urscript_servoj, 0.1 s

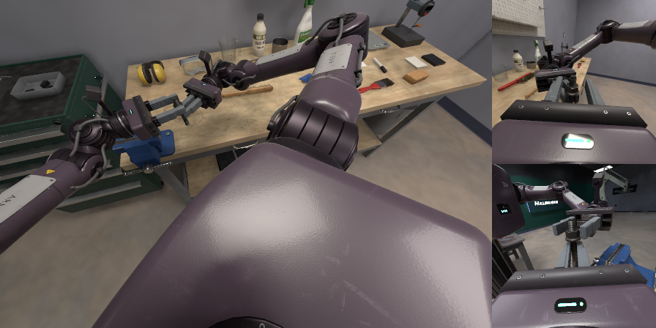R joints 7 92 -36 98 18 81 -101, 420 -296 215, 3 100 0, 100 -3 0, 12. L joints 90 -4 -120 63 42 48 -71, 419 -287 250, -50 -86 0, -86 50 0, 44. Torso joints 747. Camera 87 -61 560, 23 -43 -87, -88 -47 0
servoj([0.1294, 1.6087, -0.6302, 1.7159, 0.3118, 1.4112, -1.7662]) # right
rq_move(228) # right
servoj([1.5715, -0.0691, -2.0957, 1.1050, 0.7358, 0.8396, -1.2310]) # left
rq_move(154) # left
set_torso([0.747])

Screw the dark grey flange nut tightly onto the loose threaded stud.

servoj([0.1296, 1.6085, -0.6299, 1.7157, 0.3135, 1.4121, -1.7646]) # right
rq_move(236) # right
servoj([1.5689, -0.0686, -2.0941, 1.1036, 0.7345, 0.8399, -1.2290]) # left
rq_move(148) # left
